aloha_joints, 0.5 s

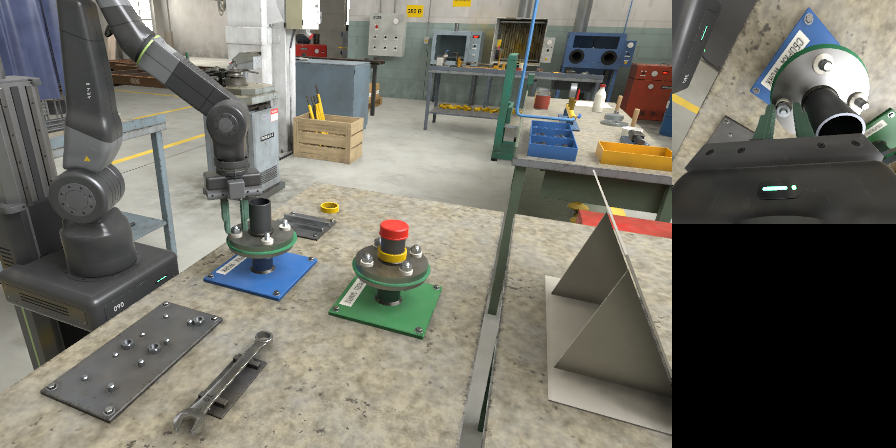R joints -27 16 112 0 52 -108, 376 88 124, 0 1 -100, 71 71 0, 25. Torso joints 462. Base. Camera 910 -653 523, -35 85 -40, 92 39 3
[-0.469, 0.274, 1.961, 0.007, 0.904, -1.892, 0.23, 0.462, 0.000, 0.000, 0.000]

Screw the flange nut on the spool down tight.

[-0.468, 0.276, 1.960, 0.006, 0.907, -2.488, 0.00, 0.461, 0.000, 0.000, 0.000]
